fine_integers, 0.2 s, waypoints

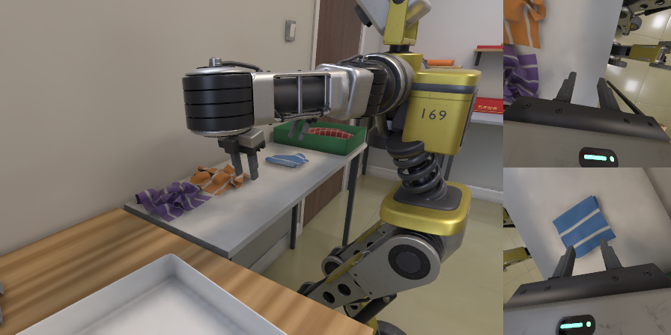R 434 -256 95, 11 47 -88, 97 -25 -1, 46. L 303 230 123, 0 -24 -97, -100 1 0, 40. Base. Camera -150 805 413, 57 -75 -35, -79 -61 1
43413,-25589,9510,-21962,-16885,-5517,4590,30256,23033,12268,20849,-20974,2581,4011,0,0,0

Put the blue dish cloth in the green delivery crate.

43380,-24197,9671,-23847,-15720,-5032,4590,30258,23033,12268,20848,-20975,2584,4011,4,-2,0
